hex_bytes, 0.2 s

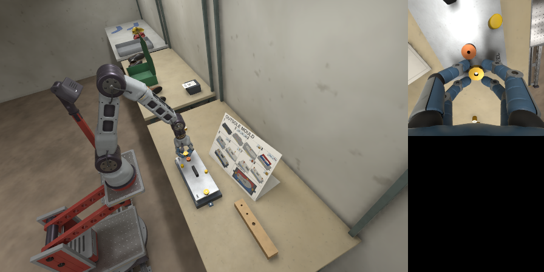R -218 951 843, 1 100 1, -99 1 -15, 20, tips 19 -18 147, 18 18 147, -18 18 146, -18 -18 147. Base. Camera 1035, -8 69 72, 99 11 0

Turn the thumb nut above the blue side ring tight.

7FD80780B7FD8077E5D63800800800800800800800800800800800800800800800
